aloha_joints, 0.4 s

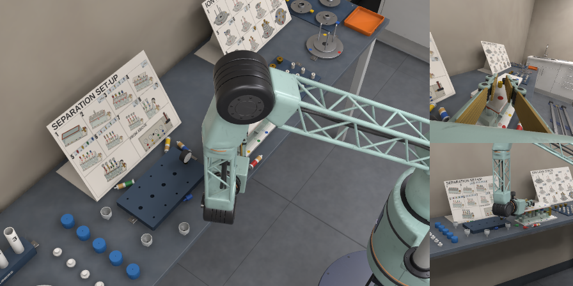R joints -41 58 123 -77 82 2, 647 108 149, 46 -88 -13, -89 -46 -2, 24. Torso joints 160. Camera 30 1064 1492, 37 -50 -78, -80 -60 1
[-0.720, 1.012, 2.143, -1.338, 1.433, 0.034, 0.14, 0.160]

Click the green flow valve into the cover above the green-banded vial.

[-0.675, 0.830, 2.041, -1.056, 1.173, -0.110, 0.14, 0.160]
